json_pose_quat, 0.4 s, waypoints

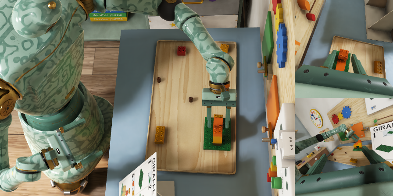R 443 -179 978, 48 88 -7, 86 -48 -17, 110. L 738 116 846, 29 -57 -77, -89 -45 -1, 47. Base. Camera 1046 -554 2356, -33 37 -87, 84 53 -10
{"right": {"position": [0.443, -0.179, 0.978], "rotation": [0.396, -0.658, -0.320, -0.555], "gripper": 0.110}, "left": {"position": [0.738, 0.116, 0.846], "rotation": [0.173, 0.799, -0.496, 0.292], "gripper": 0.047}, "base": [0.000, 0.000, 0.000]}

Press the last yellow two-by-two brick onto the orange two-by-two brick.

{"left": {"position": [0.669, 0.264, 0.834], "rotation": [0.100, 0.895, -0.292, 0.323], "gripper": 0.052}}
